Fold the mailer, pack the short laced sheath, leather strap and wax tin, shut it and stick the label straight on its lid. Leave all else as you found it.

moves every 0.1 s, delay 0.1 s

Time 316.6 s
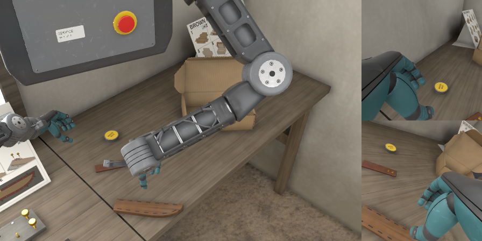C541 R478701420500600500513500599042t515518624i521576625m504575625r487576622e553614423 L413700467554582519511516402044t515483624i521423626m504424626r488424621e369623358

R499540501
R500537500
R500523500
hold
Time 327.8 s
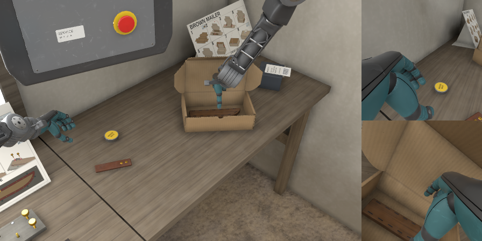C541 R541709532499599512492488599072t515489623i515606623m506544580r490540569e577582486 L413700467554582519511516402044t515483624i521423626m504424626r488424621e369623358

Rm500500495
R489498493t501515501i500483500
R470496479t501517499i500482498
R455495469t500515496i500484493
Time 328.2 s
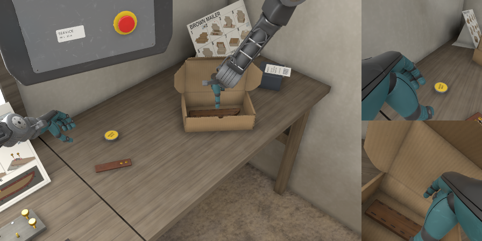C541 R537708530499599512492488599058t515496624i515595625m506544574r490540567e577582486 L413700468554582519511516402044t515483624i521423626m504424626r488424621e369623358

R451496466t500511490i501488484
R451497467t501511485i500496492
R451499467t500505491i500497493e493528483
R451501467t500503494
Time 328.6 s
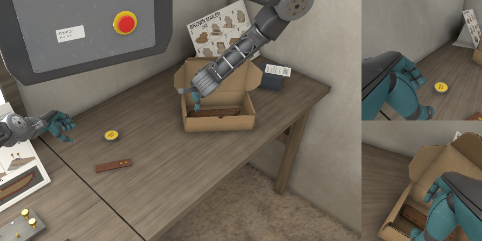C541 R516707515499599512492488599034t516514611i516581612m506544574r490540567e576590480 L413700468554582519511516402044t515483624i521423626m504424626r488424621e369623358

R451503468499498500500t499502501i500496499m500500499r500501499
R452505466498497500500t500501498i500499498m500499500
R452506467497496500500t500504499i501496498m500500499
R451507467497495500500t500508498i501492497m500500497r500500497e479532481
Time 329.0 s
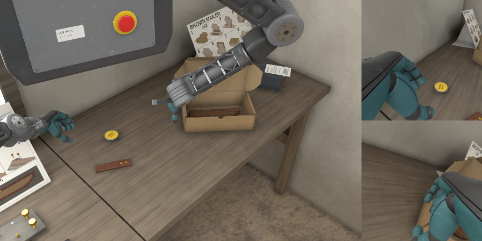C541 R495708500499599510489490599030t516516609i516578609m506543574r490540566e570604470 L413700467554582519511516402044t515483624i521423626m504424626r488424621e369623358

R452509468497494500500t500499499i500501500m500500501r500500501e476532483
R453511469497494500500r500500501e473531482
R453512468497495500500m500500502e470530481
R452514468497495499500i500502500e467529481
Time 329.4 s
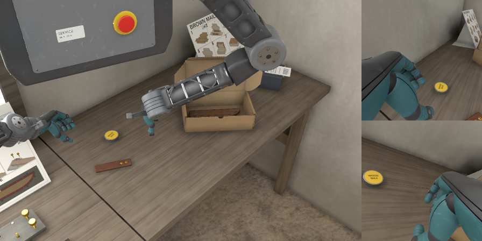C541 R474712486499600506481494598029t516516607i516577608m506543575r490541566e560618462 L413700468554582519511516402044t515483624i521423626m504424626r488424621e369623358

R453515468497495499500e464527482
R454517469497495500500e463524484
R454518469497495500500e461522485
R464514476498496500500
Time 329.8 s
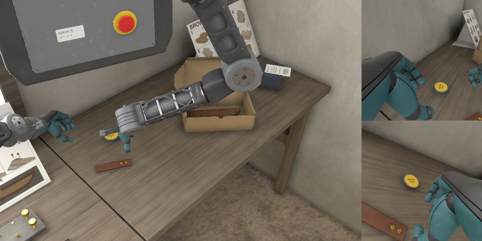C541 R453719472500600502474498596031t516515607i516578608m506544574r490541566e544630454 L413700467554582519511516402044t515483624i521423626m504424626r488424621e369623358

R483506489
R498502498
hold
hold
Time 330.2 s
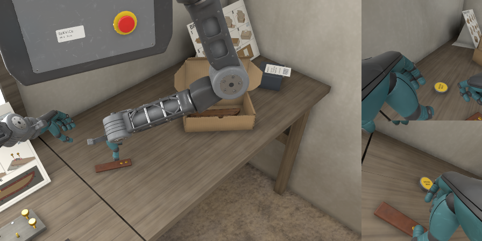C541 R446722468500600501471499596031t516515607i516578608m506544574r490541566e536634451 L413700468554582519511516402044t515483624i521423626m504424626r488424621e369623358

R497519500
R494538500499501500500
R492539500
R495532500500501500500
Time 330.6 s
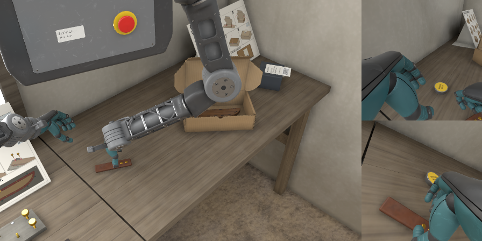C541 R444733468500600500472500596031t516515607i516578608m506544574r490541566e531636450 L413700468554582519511516402044t515483624i521423626m504424626r488424621e369623358

R499524500
R499516500
R500508500
hold
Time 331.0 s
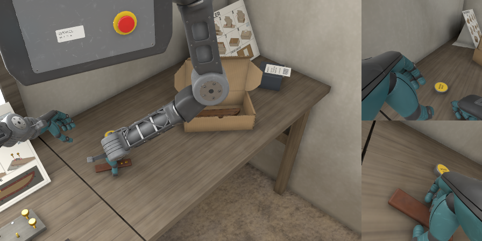C541 R443741468500600500473500596031t515515607i516578607m506544574r490541566e523638450 L413700468554582519511516402044t515483624i521423626m504424626r488424621e369623358

Rt501504499i500495500
hold
hold
R501502499t501505500i500495501
hold
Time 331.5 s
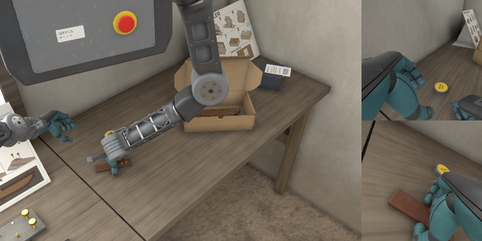C541 R443742468500600500473500596025t516519606i516574607m506544574r490541566e523638450 L413700468554582519511516402044t515483624i521423626m504424626r488424621e369623358

Ri501496501
Ri501496501
Ri500496501
Rt500499500i499500500
Rt500502499i500499499m500500499r500500499
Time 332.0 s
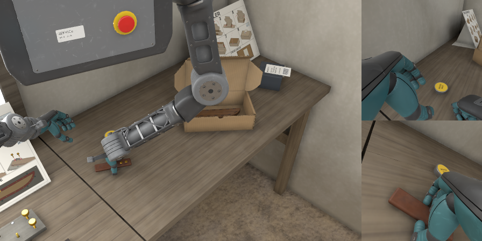C541 R443742468499600500473500596019t516522607i517569607m506544574r490541566e523638450 L413700468554582519511516402044t515483624i521423626m504424626r488424621e369623358

Rt501504499i501497499m500500497r500500497
Rt501505499i501495499
R501498499m500500497r500500497
R501494499t500505499i500494499m500500497r500500497
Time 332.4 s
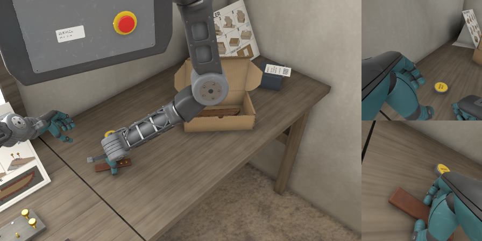C541 R443742468500600500473500596018t517524606i518569607m506544572r490541563e523638450 L413700468554582519511516402044t515483624i521423626m504424626r488424621e369623358

R501490500t500506499m500500497e506498503
R501489501i501493498m501500497r500500497e507498504
R499488501
R500488499t500506498m500500497r500501497
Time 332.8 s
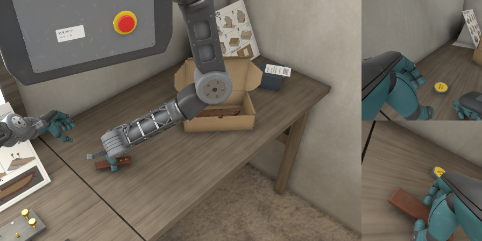C541 R443738468500600500473500596017t517524607i517568607m506544568r490541560e525638451 L413700468554582519511516402044t515483624i521423626m504424626r488424621e369623358

R500480499
R500467501m500500497r500501498
R500457501
R500455500e519493501
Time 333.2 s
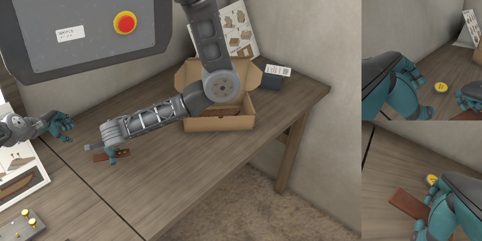C541 R443726468500600500473500596017t517524607i517568607m506544565r490542557e531636450 L413700467554582519511516402044t515483624i521423626m504424626r488424621e369623358

R500465500m500501498r500501499
R500484500
hold
hold
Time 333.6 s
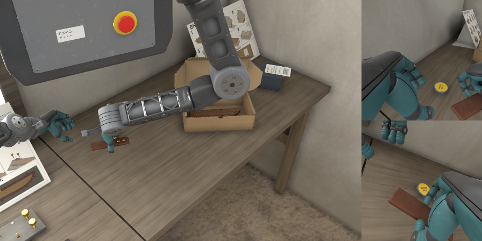C541 R444715468500600500473500596018t517524607i517568607m507545562r490543556e536634450 L413700468554582519511516402044t515483624i521423626m504424626r488424621e369623358

R499500500
hold
R504498499
R523491497500503500500
R544485495500506500500
R556486503500506500500
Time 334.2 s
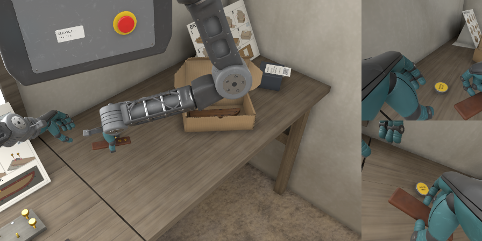C541 R447713467500600500474500597018t517524607i517568607m507545562r490543556e540632450 L413700468554582519511516402044t515483624i521423626m504424626r488424621e369623358

R557489515500506500500e543470516
R555492524500505500500e540469523
R554494527500504500500e536467525
R553496529500504500500e532465526
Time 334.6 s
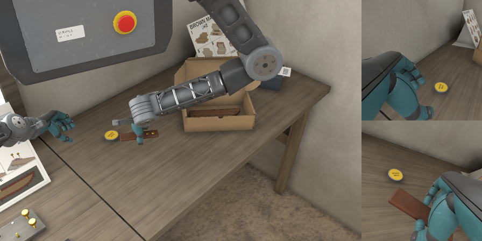C541 R471708472499600500483500598018t517524607i517568607m507545562r490543556e559619455 L413700468554582519511516402044t515483624i521423626m504424626r488424621e369623358

R552497532500504500500e527464528
R551498534501503499500e523464529
R550498535501503499500
R549499537500503499500
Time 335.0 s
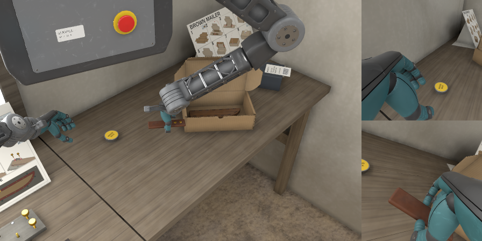C541 R494706486500600500488500599018t517524607i517568607m507545562r490543556e571604467 L413700468554582519511516402044t515483624i521423626m504424626r488424621e369623358

R548501538500503500500
R546502540500502500500
R544503541
R541504544
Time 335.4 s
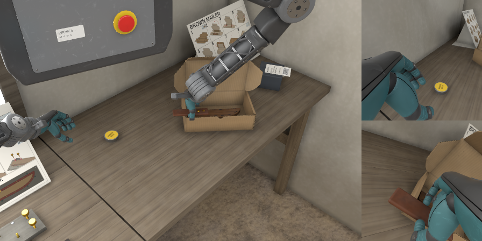C541 R515707502500600500492500600018t517524607i517568607m507545562r490543556e576589479 L413700467554582519511516402044t515483624i521423626m504424626r488424621e369623358

R537507547
R526512551
R514514549
R505509531
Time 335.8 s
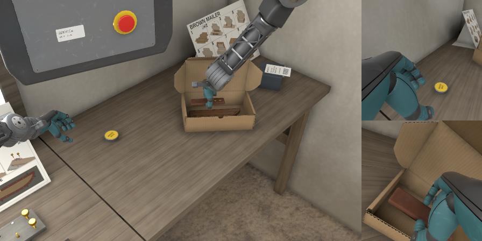C541 R531710523500600500492500600018t517524607i517568607m507545562r490543556e576583485 L413700468554582519511516402044t515483624i521423626m504424626r488424621e369623358

R502503511
hold
hold
R499521509501501500500e493522495
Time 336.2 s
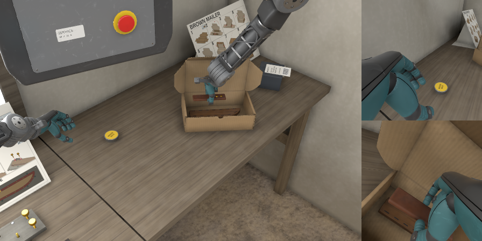C541 R533713531500600500492500600018t517524607i517568607m507545562r490543556e575586485 L413700467554582519511516402044t515483624i521423626m504424626r488424621e369623358

R498541517
R496547514
R499542507
R500532503
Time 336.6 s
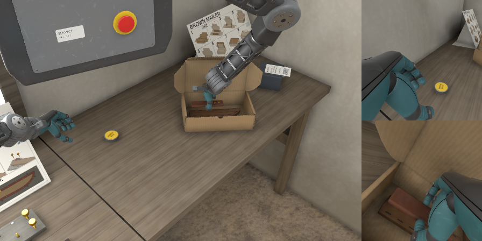C541 R532727536500600500493500600018t517524607i517568607m507545562r490543556e570601481 L413700468554582519511516402044t515483624i521423626m504424626r488424621e369623358

R500521501500500500500t500505498i501495498
R500510500t500502500i500498500
Rt500499500i500501500
Rt500496500i500503500
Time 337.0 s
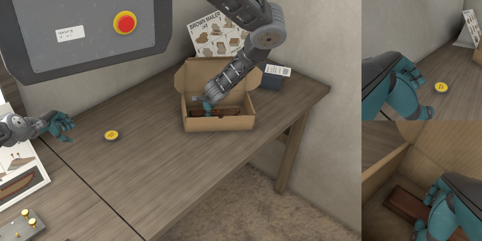C541 R532737537500600500492500600018t517524607i517569608m507545562r490543556e564610478 L413700467554582519511516402044t515483624i521423626m504424626r488424621e369623358

Rt499494501i499505500
Rt498489504i498511503m500499505r500498504
Rt498493503i498509503m500499506r500497506
Rt499496501m500500506r500498507
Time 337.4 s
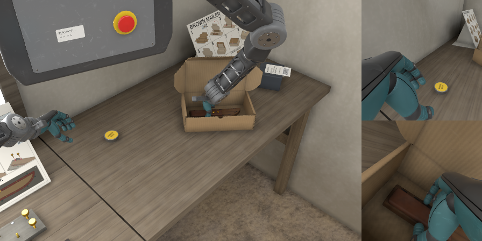C541 R532737537500600500492500600028t516517609i516575609m507544563r490542557e564610478 L413700467554582519511516402044t515483624i521423626m504424626r488424621e369623358

Rm500500506r500500506
Rm500500506r500500504
Ri499503501
Rr500500501
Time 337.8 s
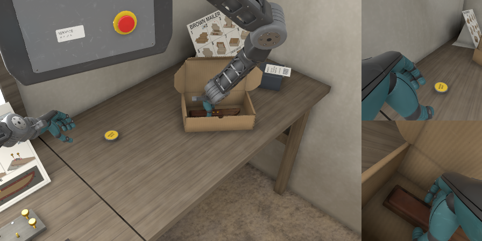C541 R532736537500600500492500600034t515513610i515579610m507544572r490540565e564610478 L413700467554582519511516402044t515483624i521423626m504424626r488424621e369623358

hold
R500498500i499503501
R500486501
R500472500i500500499
R501465498i500498500
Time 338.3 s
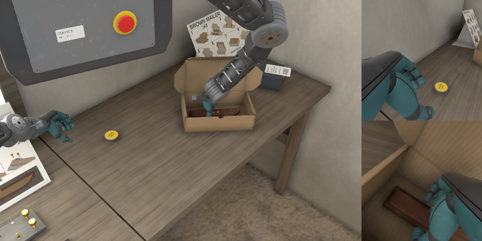C541 R532734537500600500493500600035t515513610i515582611m507544574r490540566e566608479 L413700467554582519511516402044t515483624i521423626m504424626r488424621e369623358

R501464493i500498500e517465513
R501463487i500499500
R501465483
R501479488
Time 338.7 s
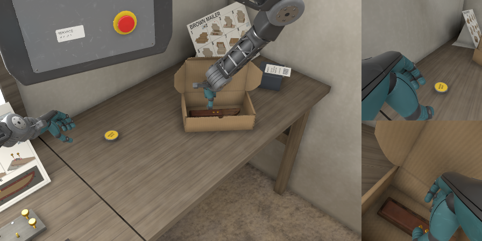C541 R532718534500600500493500600034t515513610i515580611m507544574r490540566e573592483 L413700468554582519511516402044t515483624i521423626m504424626r488424621e369623358

R500493496
hold
hold
hold
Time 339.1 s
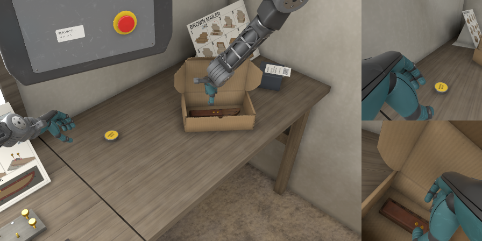C541 R532713530500600500493500600034t515513610i515580610m507544574r490540566e575586485 L413700467554582519511516402044t515483624i521423626m504424626r488424621e369623358

hold
Rt501500501i500501502m500500501
Rt501496507i500507509m499501512r500499505
Rt502488513i502516514m498509532r499500525
Rt500481512i504520510m498537546r498526550
Rt498481506i505515504m498559536r498555549
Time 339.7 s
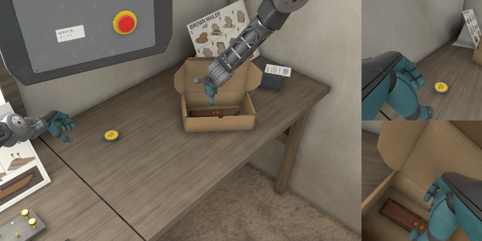C541 R532713530500600500493500600045t516508617i515590621m506544590r490538575e575586485 L413700467554582519511516402044t515483624i521423626m504424626r488424621e369623358

Rt501487501i504505501m500551517r498563526
Rt500494499i502503500m500525501r500535506
Rm500509499r500517498
Rr500507498
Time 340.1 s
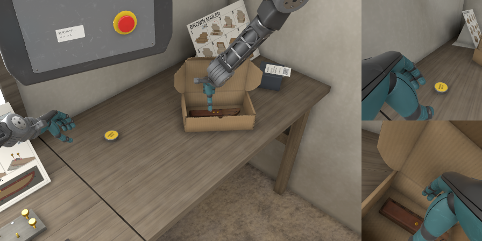C541 R532713531500600500493500600096t516488623i521605625m504603626r487600623e575586485 L413700467554582519511516402044t515483624i521423626m504424626r488424621e369623358

R490498491t499511501i500495501m500495500r500498499 L497500499
R473494475t499509502m500489500r500491499 L492500496
R459492463t500508501m500495500r500495500 L487500493
R453492462t500503500i501502499m500495500r500496500 L485500492
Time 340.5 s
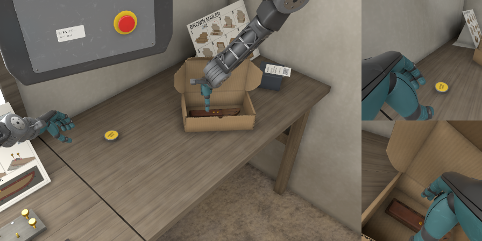C541 R527711526500600500493500600088t515496624i520597627m504600625r488600622e575587484 L412700467554582519511516402044t515483624i521423626m504424626r488424621e367622358

R451493467i501504498e495522487 L485500494
R449495470t500499500i501507498m500500499e491528486 L486500493
R447497474t500505501i500505499m500499500 L486500492
R445500478499501500500t500501500i500504498 L485500493
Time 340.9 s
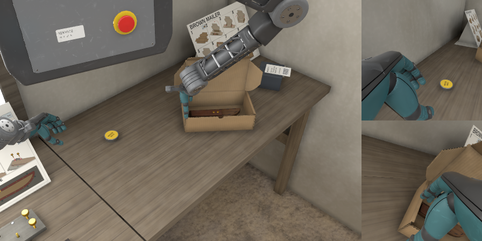C541 R506708511500600500493500600082t515498625i521596627m504595625r488596622e573596479 L405700464554582519511516402044t515483624i521423626m504424626r488424621e358618358

R443502483500502500500i500502499 L485500494
R442505488500502500500t500498499i500498499e467545482 L486500493
R442507491500502500500i500496500e461543487 L488500493
R441509497500503500500e456540489
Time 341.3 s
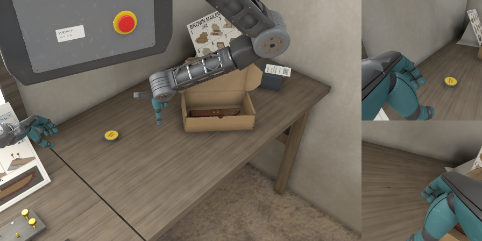C541 R481709503500600500495500600082t515500625i521599626m504595625r488596622e562615470 L399700461554582519511516402044t515483624i521423626m504424626r488424621e345612362

R442511501e452537491
R443513505500502500500e449533495 L501500500
R444514509500502501500e447528499
R444515513500502501500e445522502
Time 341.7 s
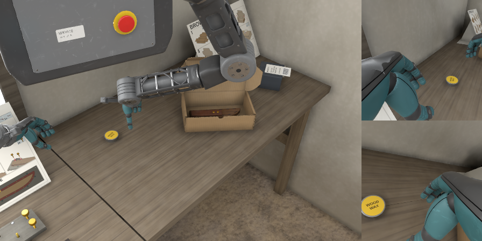C541 R456714503501600500499500600081t515499624i521595626m504595625r488596622e541632466 L398700460554582519511516402044t515483624i521423626m504424626r488424621e341610364

R458512511e456514503
R480505505500501500500e479506502
hold
hold
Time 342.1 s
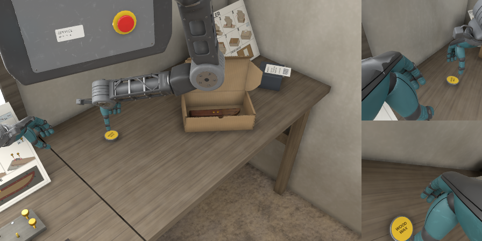C541 R438718507500600500501500600081t515499624i521595626m504595625r488596622e523638467 L397700460554582519511516402044t515483624i521423626m504424626r488424621e341610364

R500500500
hold
hold
L501500501
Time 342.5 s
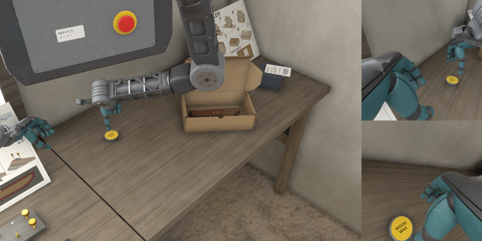C541 R439718507500600500501500600081t515499624i521595626m504595625r488596622e523638467 L397700460554582519511516402044t515483624i521423626m504424626r488424621e341610364

hold
hold
hold
R499517498
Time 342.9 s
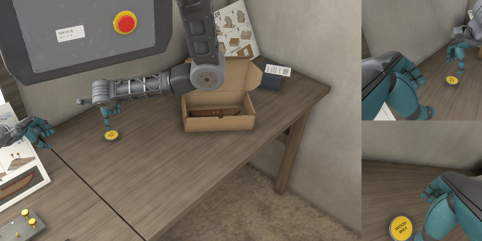C541 R439718507500600500501500600081t515499624i521595626m504595625r488596622e523638467 L398700460554582519511516402044t515483624i521423626m504424626r488424621e342610364

R498534496
R497536494
R498530496
R500524498
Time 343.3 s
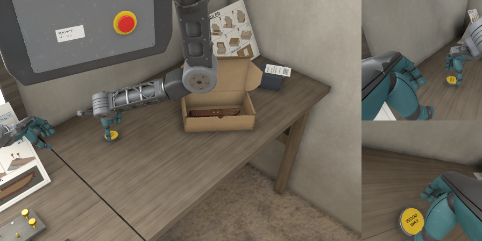C541 R438731505500600500501500600081t515499624i521595626m504595625r488596622e518639466 L398700460554582519511516402044t515483624i521423626m504424626r488424621e342610364

R500517500
R500508500
hold
R501501499m500501500
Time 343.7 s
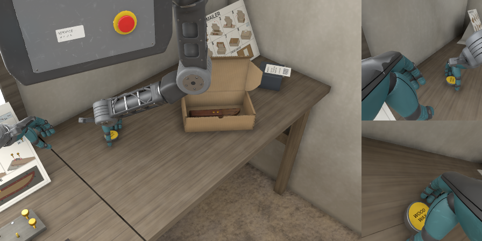C541 R437737505500600500501500600081t515499624i521595626m504594625r488596622e514640465 L398700460554582519511516402044t515483624i521423626m504424626r488424621e342610364

Rt500506500i500497499m500495500r500495500
hold
Rt500506500i500496500r500495500
Rt500506500i500493500m500495500r500495500
Rt500506500m500495500r500495500
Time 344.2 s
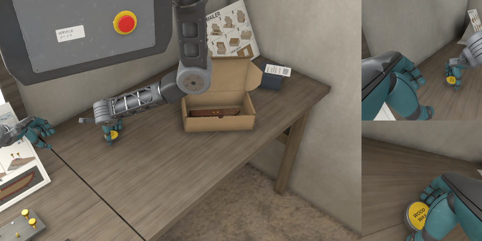C541 R438737505500600500501500600071t515505624i521591625m504591625r488590622e514640465 L398700460554582519511516402044t515483624i521423626m504424626r488424621e342610364

Rt500505500i500495500m500495500r500495500
Rt500505500i500494500m500495500r500495500
Rt500504500i500494500m500495500r500495500
Rt500504500m500495500r500495500
